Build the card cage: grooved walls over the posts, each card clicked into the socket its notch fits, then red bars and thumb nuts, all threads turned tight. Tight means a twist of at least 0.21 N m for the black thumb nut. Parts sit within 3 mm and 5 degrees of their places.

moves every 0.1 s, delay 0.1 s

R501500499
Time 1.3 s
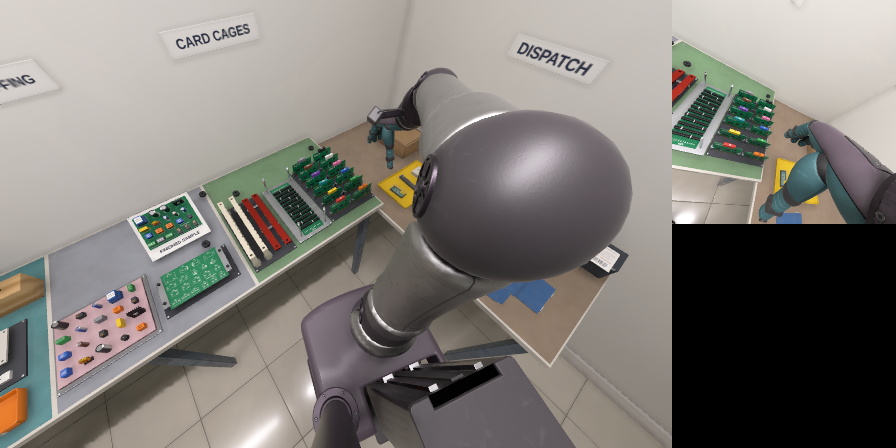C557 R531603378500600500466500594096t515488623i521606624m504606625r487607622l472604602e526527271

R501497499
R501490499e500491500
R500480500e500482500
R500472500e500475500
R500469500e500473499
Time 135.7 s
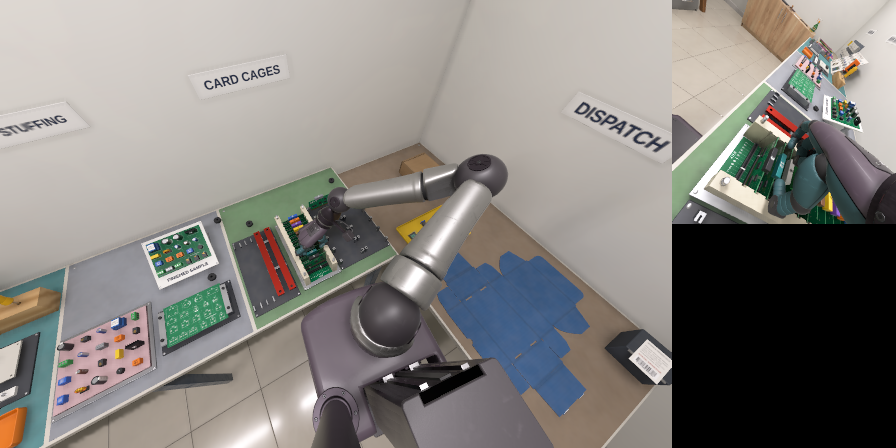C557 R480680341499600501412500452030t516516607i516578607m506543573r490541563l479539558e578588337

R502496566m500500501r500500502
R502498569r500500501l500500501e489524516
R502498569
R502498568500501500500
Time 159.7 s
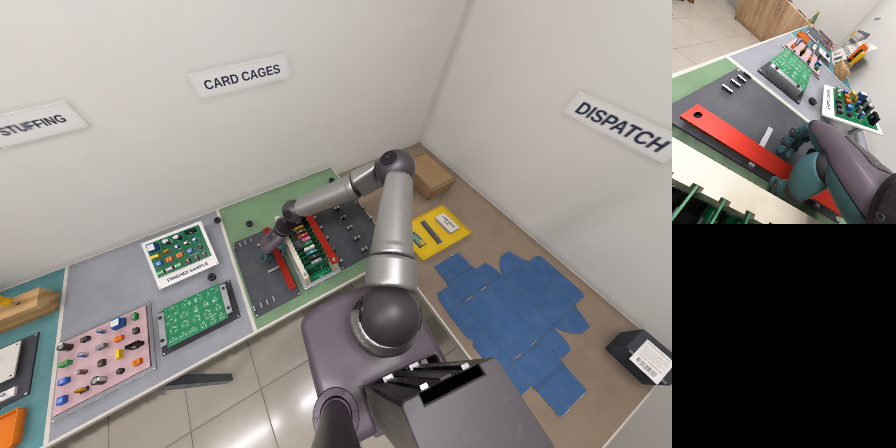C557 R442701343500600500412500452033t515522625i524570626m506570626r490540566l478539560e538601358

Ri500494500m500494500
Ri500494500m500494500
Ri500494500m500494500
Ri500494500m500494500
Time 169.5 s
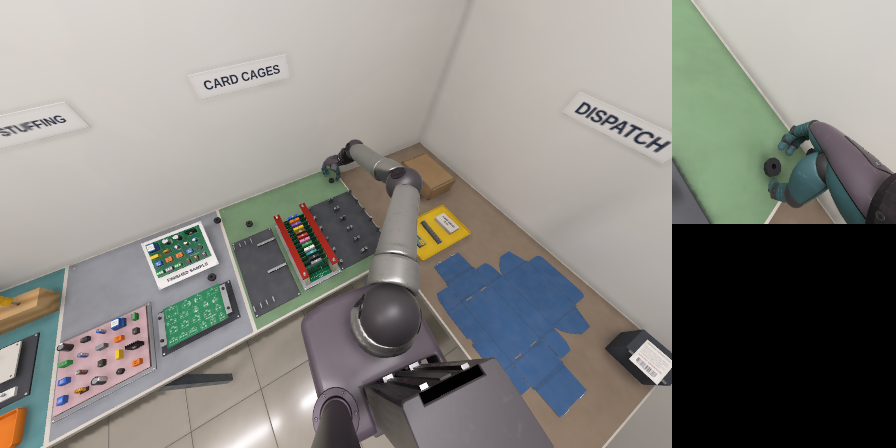C557 R494698449500600500422500563045t515517624i524577625m506577625r490540566l478539560e547615357

R499516498t500512500i499489500m500488500
hold
R500504499t500511500i500489500m500489500
Rt501502500i500499500m500499500l501500499
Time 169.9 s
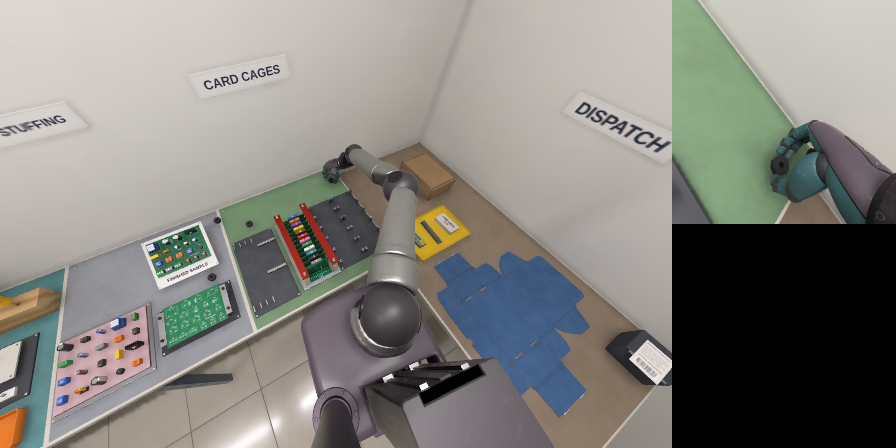C557 R494703449500600500422500563025t515526624i523567625m506567625r490540566l478539560e546619357

R500500499t501507498i500497499m500497498r500501498l501500498
Rt502514496i499495498m500495497r500500497l501500497
R500492499t501514496i499493498m500494497r500500497
R500477499t501514496i499492498m500493498r500500497l501500497
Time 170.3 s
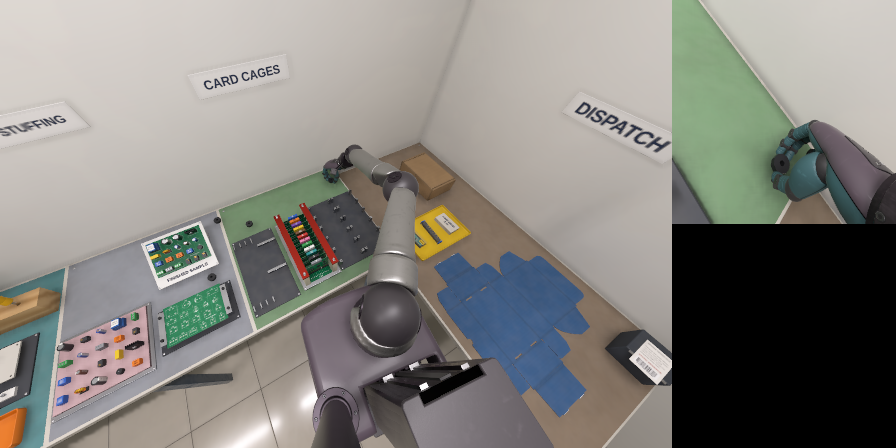C557 R494703449500600500422500563022t515529624i524566625m506565624r490540564l479539557e546619357

R500457499r500500497e509473497
R500437498r500500497l501500498e510462498
R497427492500496500500r500500497l500500498
R491426481500489500500
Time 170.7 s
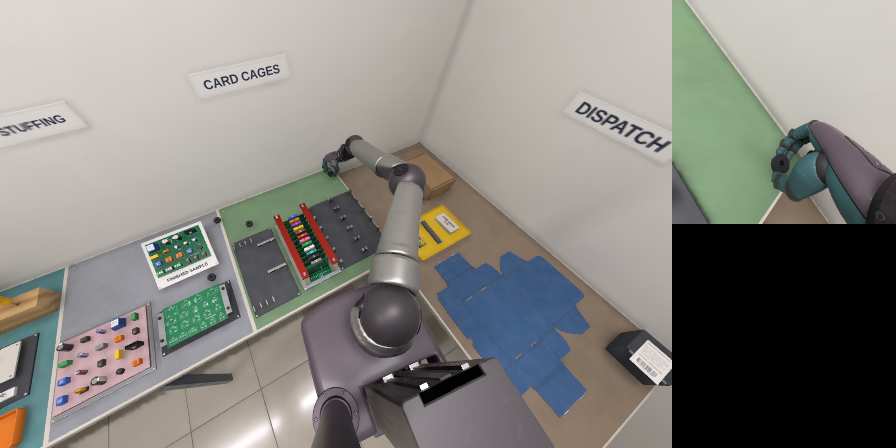C557 R494689449500600501422500562021t515529624i524566625m506565625r490540560l479539555e548611356

R484441467499480500500r500501497l500501498
R476462453499471500500
R472482443499464500500
R470493438500461500500r500501499l500501499
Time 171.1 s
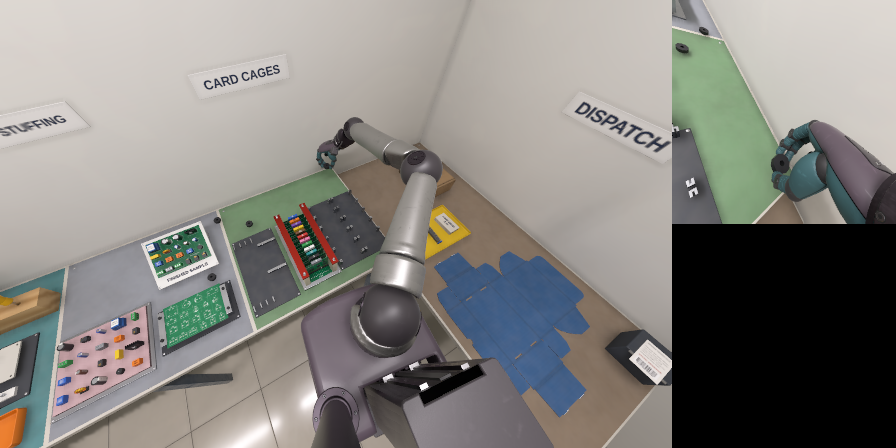C557 R487671436501600500408500538021t515529624i524566625m506565625r490541557l479540552e554598353

R469497437500459501500
R469498436500459501500e504507500
R469499436499459500500r499501499l500501499
R469500436499459500500
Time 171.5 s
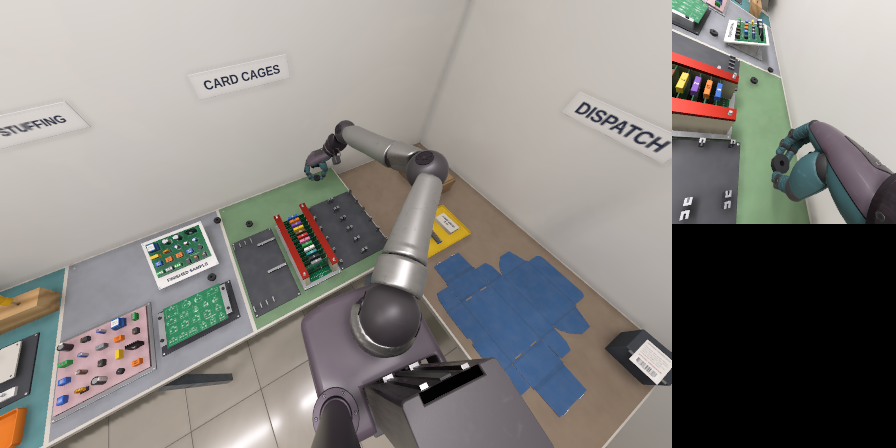C557 R479671418500600501400500499021t515529624i524566625m506565625r490541557l478541552e556598352

R469500438499460500500
R471500442500463500500
R476504452500469500500
R483510465500478500500
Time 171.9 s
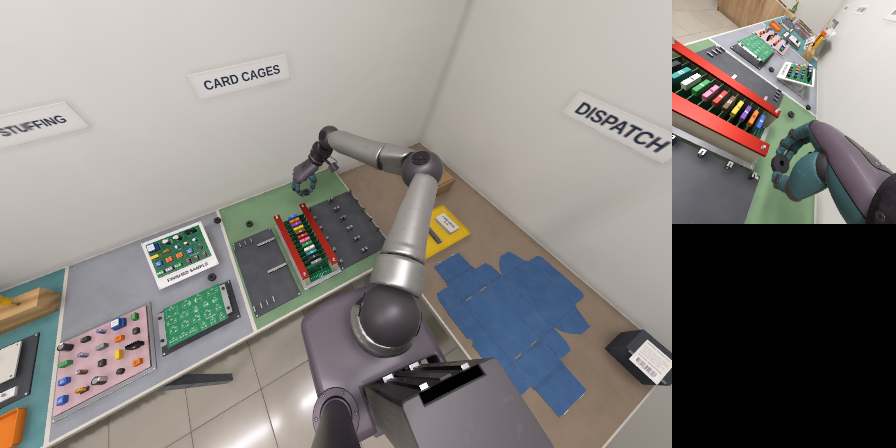C557 R469671399500600501410501457021t515529624i524566625m506565625r490542556l478542551e554599353

R491512479499487500500
R496509489
hold
hold
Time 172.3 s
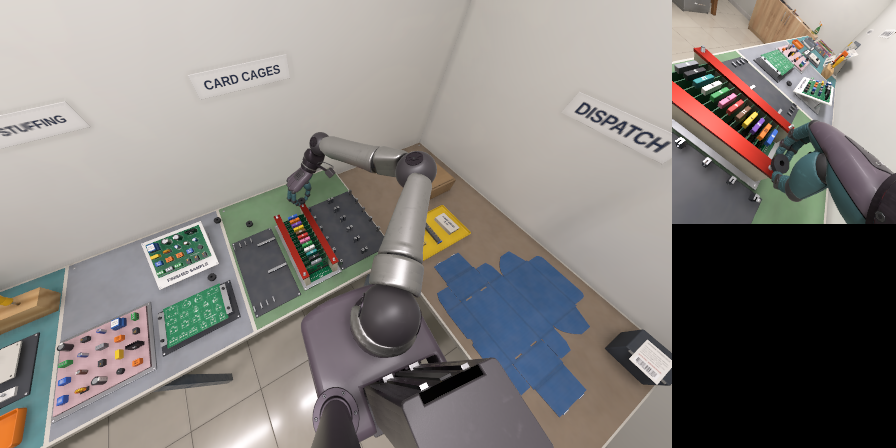C557 R466674392500600500418500443021t515529624i524566625m506565625r490542556l478542551e551600355

hold
hold
R498505500
R497510500
R497513500e496512503
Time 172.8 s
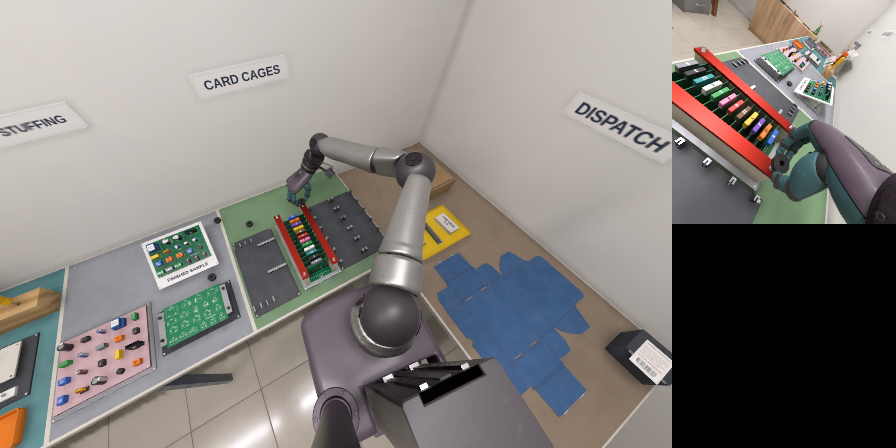C557 R465675392500600500418500443021t515529624i524566625m506565625r490542556l478542551e550601355

R498512500
R499508499
R500504499
hold
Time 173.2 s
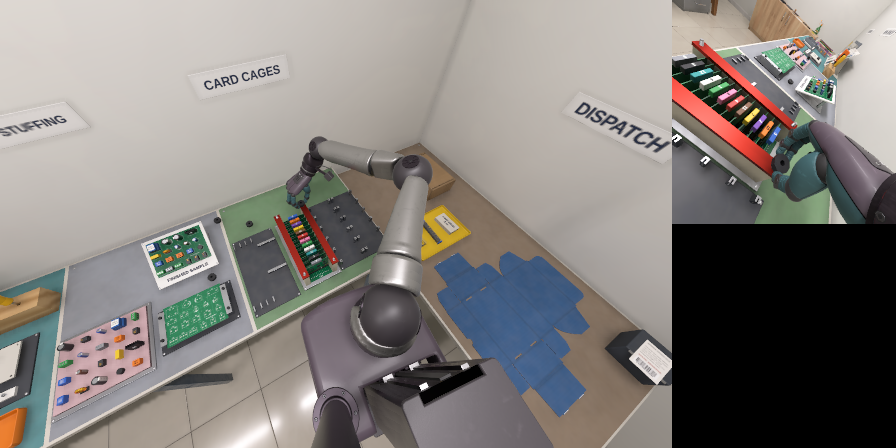C557 R464678392500600500418500443021t515529623i524566625m506565625r490542556l478542551e549604356

hold
R501500499
R502498499
R502500499
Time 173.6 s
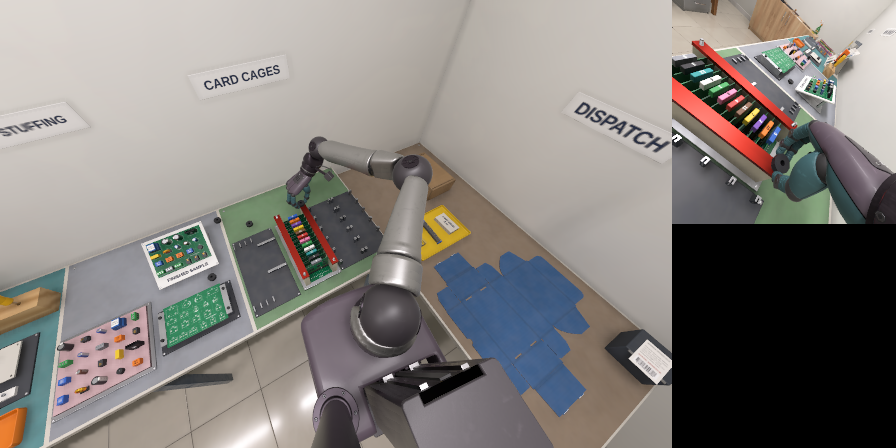C557 R464678392500600500418500443021t515529623i524566625m506565625r490542556l478542551e549604355

R501503499
R501504499
hold
hold
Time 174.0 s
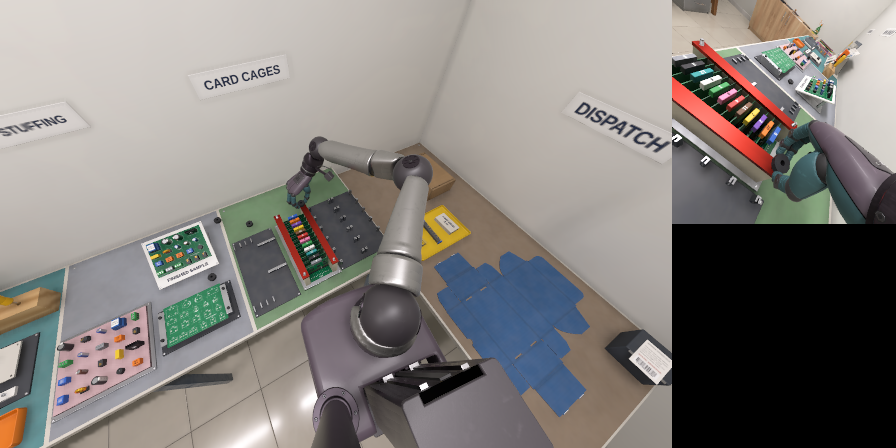C557 R464678392500600500418500443021t515529623i524566625m506565625r490542556l478542551e550604356

R501500500
R501497501
R501500501
R501503500
R501504499
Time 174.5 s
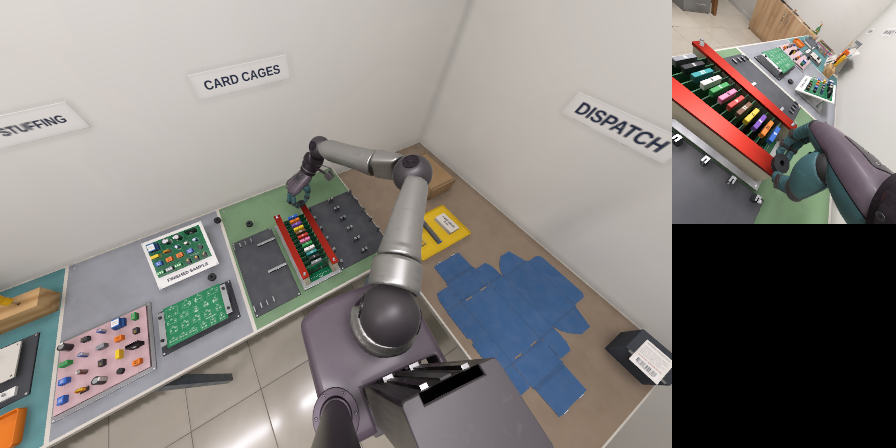C557 R465678392500600500418500443021t515529623i524566625m506565625r490542556l478542551e549603355

hold
hold
R502500498
R502497497
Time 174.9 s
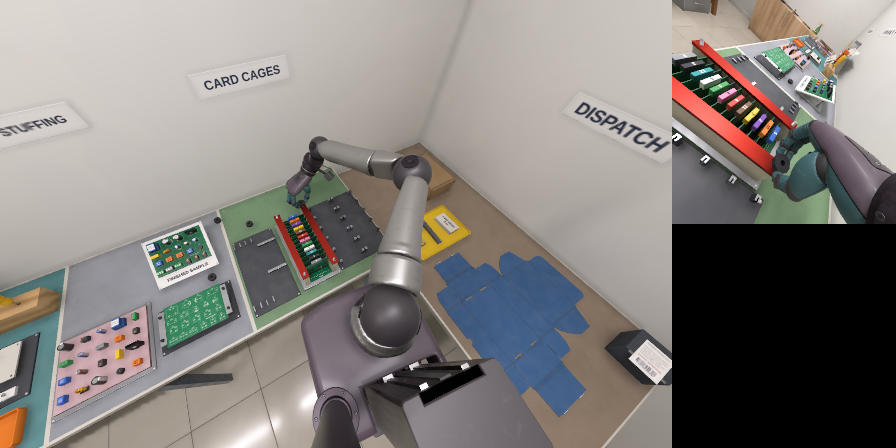C557 R465678393500600500418500443021t515529623i524566625m506565625r490542556l478542551e549604356

R502500497
R501503497
R501504498
hold
